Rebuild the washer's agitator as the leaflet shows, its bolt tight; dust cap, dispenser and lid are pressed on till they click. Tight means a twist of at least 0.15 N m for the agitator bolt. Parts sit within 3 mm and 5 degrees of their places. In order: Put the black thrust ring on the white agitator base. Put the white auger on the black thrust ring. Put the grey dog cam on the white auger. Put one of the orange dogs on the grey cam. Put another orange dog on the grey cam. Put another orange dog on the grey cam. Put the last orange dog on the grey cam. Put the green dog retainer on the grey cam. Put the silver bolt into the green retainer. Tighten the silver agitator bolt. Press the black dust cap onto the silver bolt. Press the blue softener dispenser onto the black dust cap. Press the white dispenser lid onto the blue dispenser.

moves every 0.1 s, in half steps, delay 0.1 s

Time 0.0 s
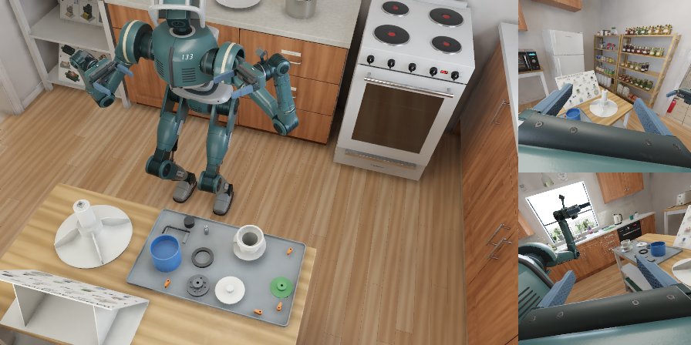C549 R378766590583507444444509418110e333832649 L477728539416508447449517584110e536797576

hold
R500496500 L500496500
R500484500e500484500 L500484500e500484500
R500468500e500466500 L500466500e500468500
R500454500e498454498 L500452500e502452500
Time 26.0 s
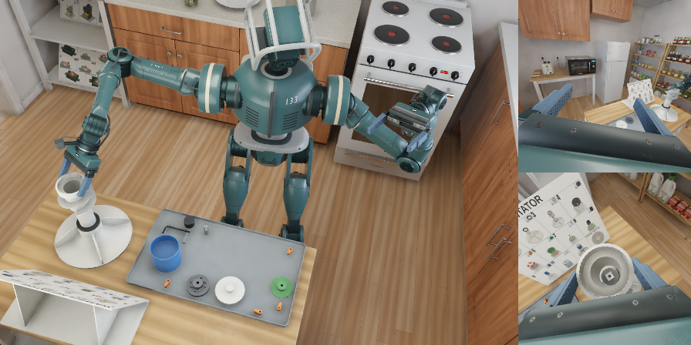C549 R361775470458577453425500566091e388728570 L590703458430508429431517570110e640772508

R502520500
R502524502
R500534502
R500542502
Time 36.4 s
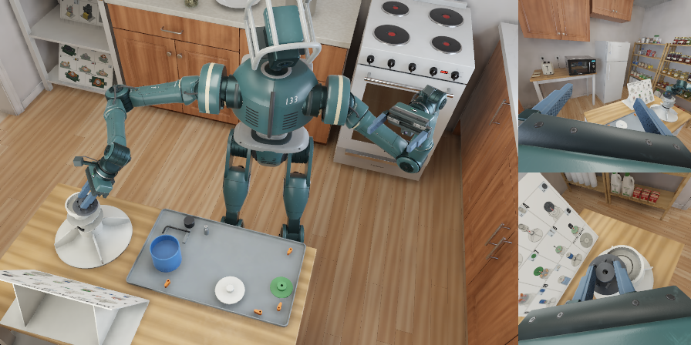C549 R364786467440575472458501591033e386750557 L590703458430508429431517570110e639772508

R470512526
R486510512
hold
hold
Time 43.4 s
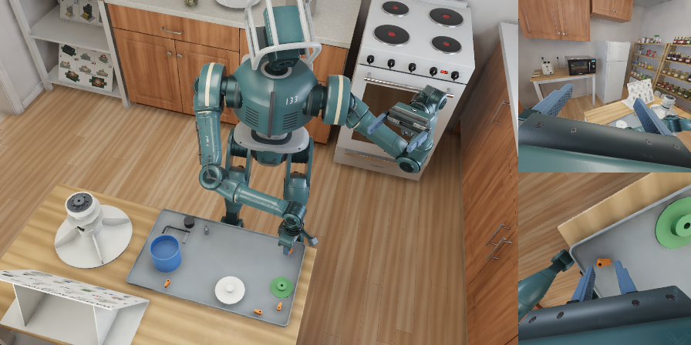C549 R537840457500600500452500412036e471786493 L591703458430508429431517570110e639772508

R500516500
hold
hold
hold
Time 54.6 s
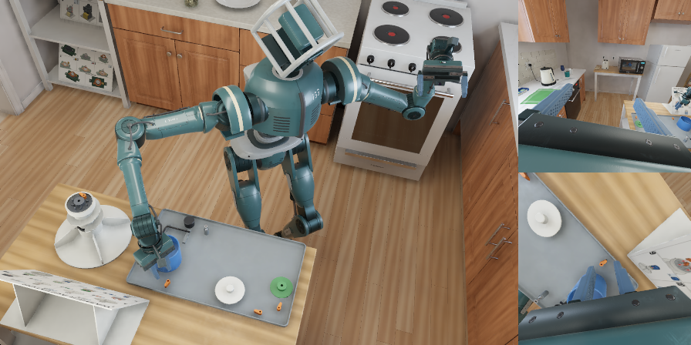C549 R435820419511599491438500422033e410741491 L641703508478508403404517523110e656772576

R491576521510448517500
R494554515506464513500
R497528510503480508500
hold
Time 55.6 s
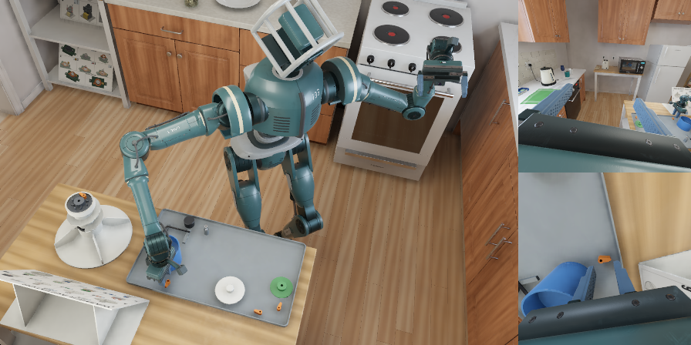C549 R434835423500600500469500405033e413746487 L641703508478508403404517523110e656772576

R499528504
R500526502
R498526502
R500524500
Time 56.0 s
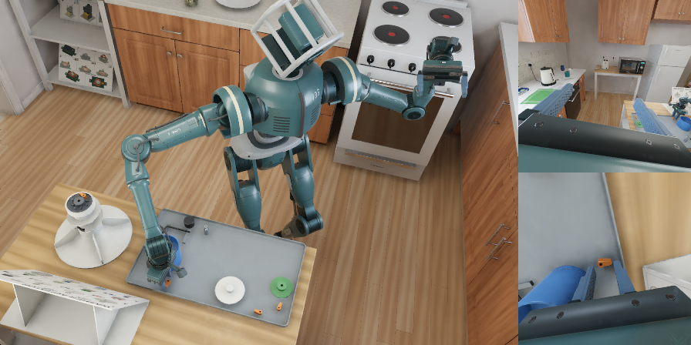C549 R433841424500600500468500405033e414748485 L641703508478508403404517523110e656772576

R500516500
R500504500498500500500
hold
hold
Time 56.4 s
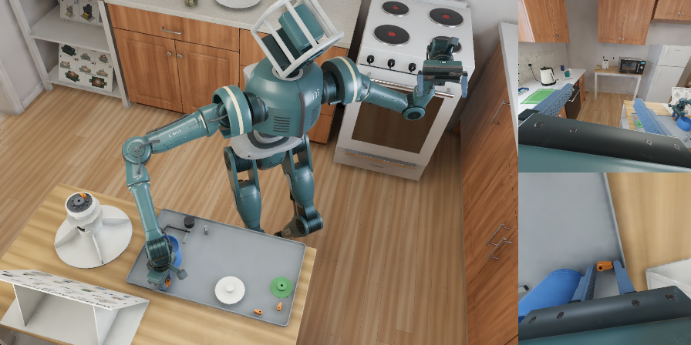C549 R434843424500600500468500405033e414748485 L641703508478508403404517523110e656772576

R500500500500500500487
hold
hold
hold
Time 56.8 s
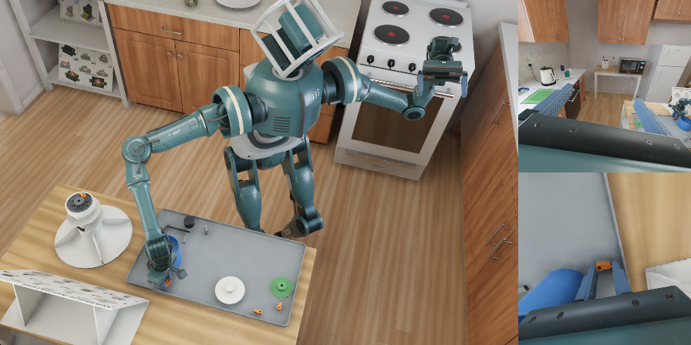C549 R434843424500600500468500405026e414748485 L641703508478508403404517523110e656772576

R498496500
R492474499
R482448498
R450430495500502500500
R416426497500504500500
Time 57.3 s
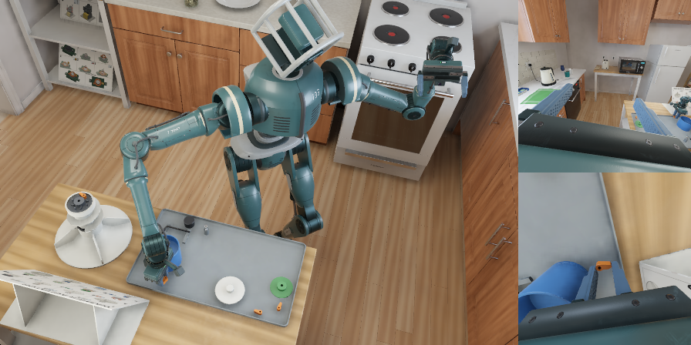C549 R429834423500600499468500405026e412744488 L641703508478508403404517523110e656772576

R395426500500504500500
R391428504502504500500
R388430507502504500500e488484529
R389432516500504500500
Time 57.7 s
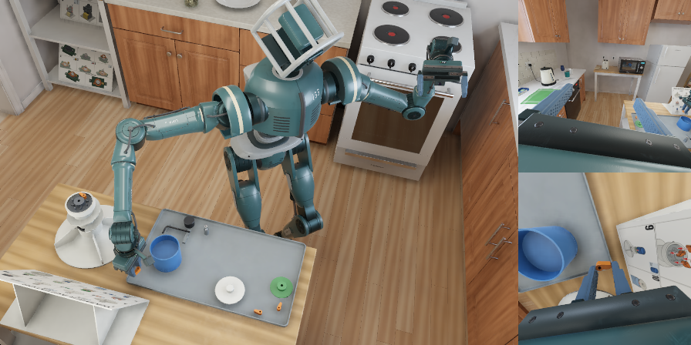C549 R406818424500600500465500406026e409738495 L641703508478508403404517523110e656772576

R390432524
R391430530500504500500
R394430536
R397432549500504500500
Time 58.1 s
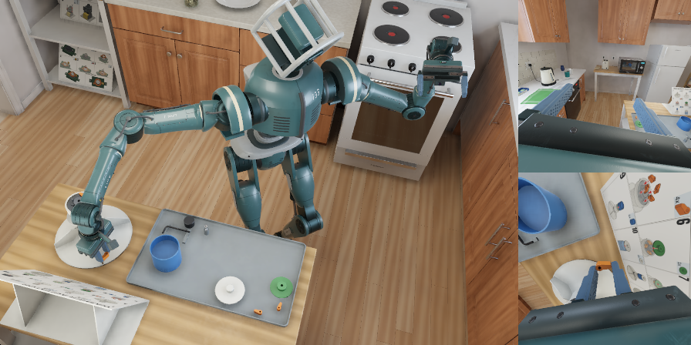C549 R383804430501600499463500407026e407735500 L641703508478508403404517523110e656772576

R405434562500504502500
R412436573502504502500
R420442586502504500500e494480546
R431450598500506500500e492482561
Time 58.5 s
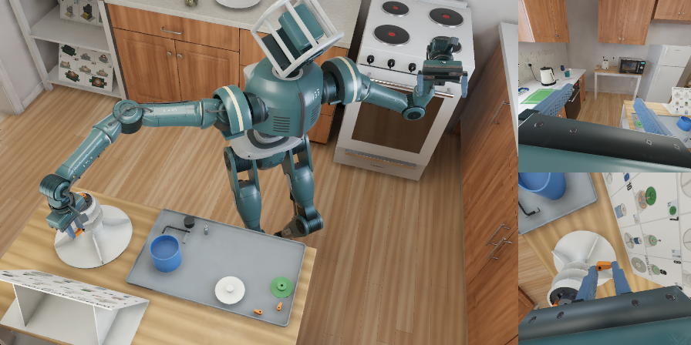C549 R364791445501600500460500408026e406730508 L641703508478508403404517523110e656772576

R445464608500506500500
R459478610500504500500
R473498595
R484512573
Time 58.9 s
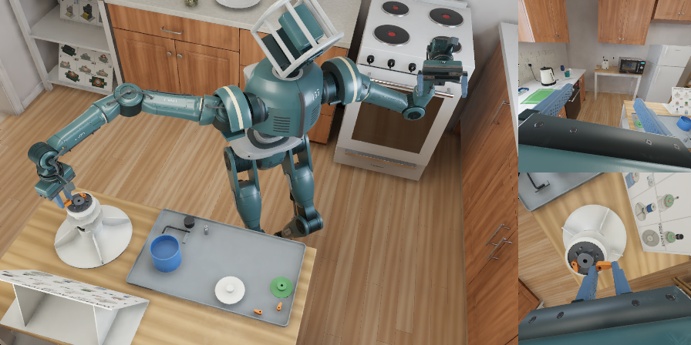C549 R355786467500600499457499410026e405726524 L641703508478508403404517523110e656772576

R495522540
R498522514
R500516500
hold
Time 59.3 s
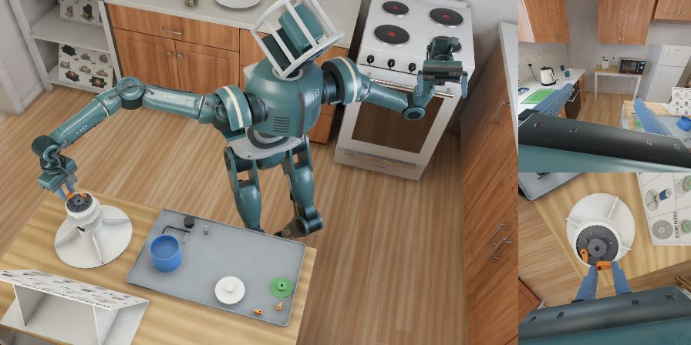C549 R354790472501600499457499410026e405727527 L641703508478508403404517523110e656772576

hold
hold
R500502498
R501506496502502500500
R499508494
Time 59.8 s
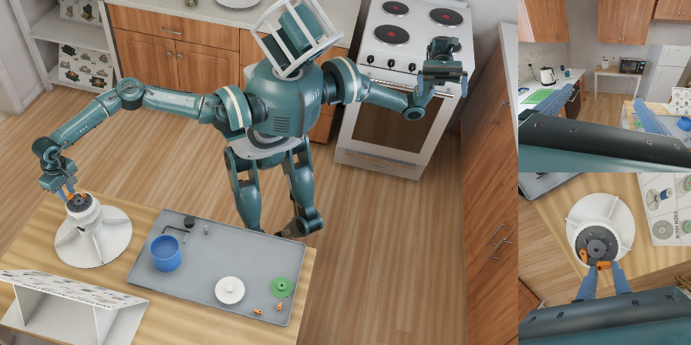C549 R354791472501600499457500410026e405727527 L641703508478508403404517523110e656772576

R499508496
R498506500500500502500
R500508500
R500510500
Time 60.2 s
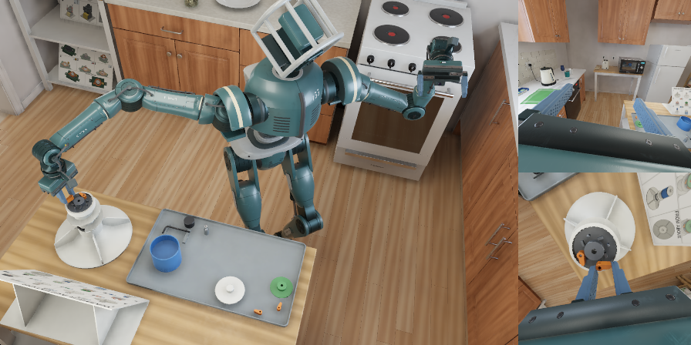C549 R354792471500600500456500410026e405727526 L641703508478508403404517523110e656772576

R500512500
R500512500
R500512500
R500512500
